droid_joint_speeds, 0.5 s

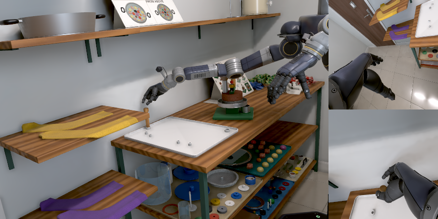R joints 26 72 -62 31 28 -38 95, 820 -351 161, 63 32 -71, 46 -89 0, 25, tips 15 19 124, 15 74 125, 6 44 74, -10 40 66, -21 39 60. L joints -93 -67 145 127 82 -114 20, 322 351 308, 0 0 -100, -100 0 0, 96, tips 15 12 123, 21 -106 124, 4 -106 125, -13 -107 122, -28 -104 102. Torso joints 580. Base. Camera 708 1270 567, 1 -96 -27, -100 2 -9

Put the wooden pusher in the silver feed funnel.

[-0.05, -0.08, 0.01, -0.12, -0.06, 0.14, 0.03, 0.74, 0.000, 0.000, 0.000, 0.000, 0.000, 0.000, 0.000, 0.000, 0.000, 0.000, 0.000, 0.000, 0.000, 0.000, 0.000, 0.00, 0.00, 0.00, 0.00, 0.00, 0.00, 0.00, 0.00, 0.000, 0.000, 0.000, 0.000, 0.000, 0.000, 0.000, 0.000, 0.000, 0.000, 0.000, 0.000, 0.000, 0.000, 0.000, 0.000, 0.000, 0.000, 0.000]
